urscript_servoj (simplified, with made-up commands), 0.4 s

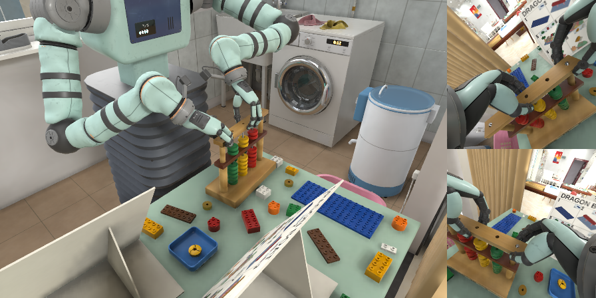R joints 14 23 -20 124 57 -88 70, 416 -85 921, -5 53 -85, 100 9 0, 24, tips 13 21 105, 20 57 105, 7 57 105. L joints 63 35 -75 121 63 -111 139, 407 19 920, 1 -16 -99, -100 -9 1, 24, tips 12 -20 105, 19 -57 105, 5 -57 104. Torso joints 292. Base. Camera 864 -548 1320, -58 60 -55, 74 68 -3
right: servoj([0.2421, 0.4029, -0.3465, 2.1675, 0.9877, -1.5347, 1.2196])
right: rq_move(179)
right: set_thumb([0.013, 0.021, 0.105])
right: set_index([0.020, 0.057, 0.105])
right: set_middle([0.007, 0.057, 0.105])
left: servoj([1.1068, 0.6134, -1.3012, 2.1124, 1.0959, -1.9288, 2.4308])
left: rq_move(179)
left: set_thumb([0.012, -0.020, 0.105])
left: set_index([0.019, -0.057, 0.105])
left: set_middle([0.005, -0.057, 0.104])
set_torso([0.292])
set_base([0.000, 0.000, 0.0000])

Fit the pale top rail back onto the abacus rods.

right: servoj([0.2274, 0.4011, -0.3526, 2.1518, 0.9685, -1.5010, 1.1929])
right: rq_move(224)
right: set_thumb([0.014, 0.029, 0.103])
right: set_index([0.019, 0.053, 0.104])
right: set_middle([0.006, 0.053, 0.104])
left: servoj([1.0909, 0.6075, -1.3120, 2.1005, 1.0652, -1.9131, 2.4236])
left: rq_move(224)
left: set_thumb([0.014, -0.028, 0.103])
left: set_index([0.019, -0.052, 0.104])
left: set_middle([0.005, -0.053, 0.103])
set_base([0.000, 0.000, -0.0001])
